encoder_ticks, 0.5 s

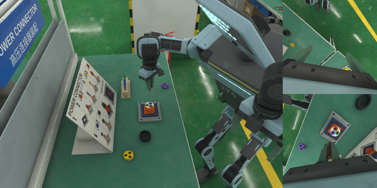R joints 93 69 -46 131 -85 110 -47, 377 -324 156, 0 0 -100, 96 28 0, 11. L joints 153 48 -83 100 -60 115 -120, 431 256 375, 0 0 -100, 0 100 0, 110. Torso joints 369. Base. Camera 882 422 898, -39 -64 -66, -84 54 -3
3106,2835,1523,3537,1086,3302,1512,11,3791,2594,1099,3187,1364,3360,687,110,369,0,0,2048

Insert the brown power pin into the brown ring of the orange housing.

3222,2757,1380,3500,1070,3271,1565,0,3792,2594,1099,3186,1365,3361,687,110,368,0,0,2048
